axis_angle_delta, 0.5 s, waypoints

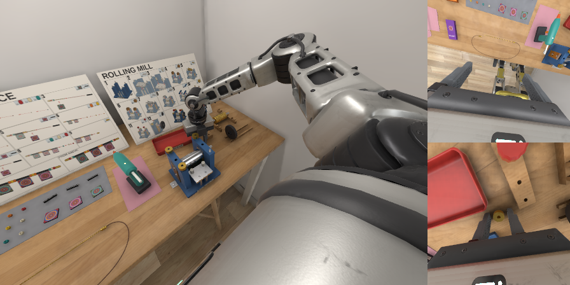R 473 -286 15, 0 0 -100, -26 -96 0, 36. L 342 207 351, 0 0 -100, 0 -100 0, 110. Base. Head -40 46. Camera 102 -52 464, 53 -45 -72, -64 -77 0

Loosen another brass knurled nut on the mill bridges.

right position: -1.8 1.7 10.0; rotation: 0.00 -0.01 -1.00 34.2
left position: 0.0 0.0 0.0
base: 0.0 0.0 0.0
